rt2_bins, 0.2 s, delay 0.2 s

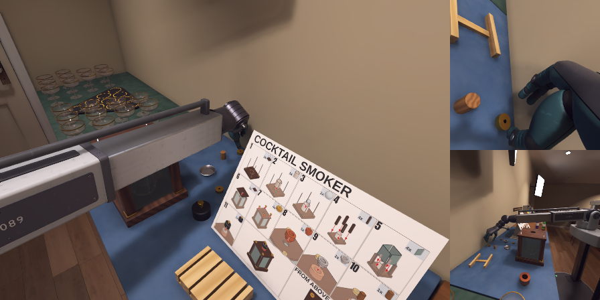R 936 47 925, 27 -7 -96, 69 71 14, 44, tips 15 18 122, 23 77 123, 6 77 123, -9 31 78, -19 32 71. Base. Camera 251 -439 1457, 65 52 -56, 61 -79 -2

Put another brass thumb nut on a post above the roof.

0 131 127 122 128 128 128 135 128 128 128 128 128 128 128 128 128 128 128 128 128 128 128 128 128 128
